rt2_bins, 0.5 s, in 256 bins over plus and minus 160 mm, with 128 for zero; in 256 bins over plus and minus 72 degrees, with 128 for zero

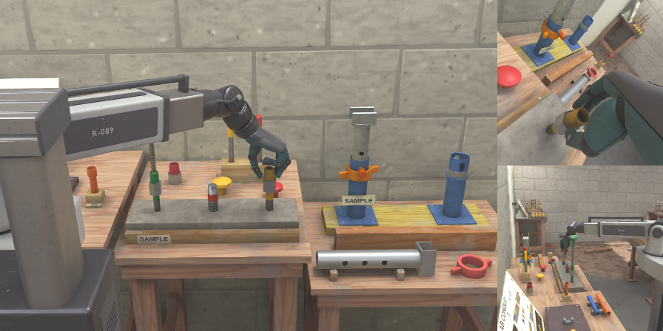R 494 -484 919, -2 2 -100, 25 -97 -2, 30, tips 16 25 122, 24 70 123, 6 70 123, -9 30 76, -18 31 66. Base. Camera -829 -454 1566, 90 1 -43, 1 -100 -2

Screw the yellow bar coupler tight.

0 128 128 128 128 127 228 178 128 130 128 128 127 128 128 126 128 128 128 129 128 129 130 128 128 128
